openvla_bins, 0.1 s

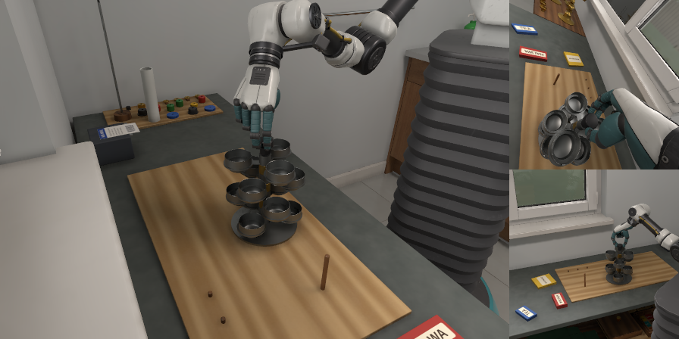R 20 -61 701, 0 85 53, -24 51 -83, 25, tips 14 28 124, 24 67 125, 6 67 124, -10 40 62, -21 40 56. Base. Camera 1320, 0 -85 -52

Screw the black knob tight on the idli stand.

128 128 128 128 161 148 26 128 126 128 128 129 128 128 129 128 128 128 127 127 128 127 128 128 128
